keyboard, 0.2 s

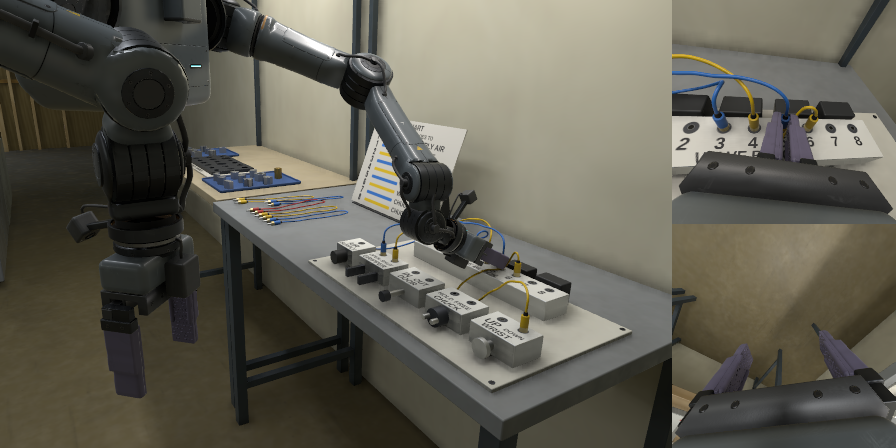R -184 299 477, 0 100 0, 23 0 97, 94. L 341 385 988, 83 46 31, 35 0 -94, 11. Base. Camera 456, 0 30 95, 100 -1 0

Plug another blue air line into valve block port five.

L> d1 r1 w1 l1 z11
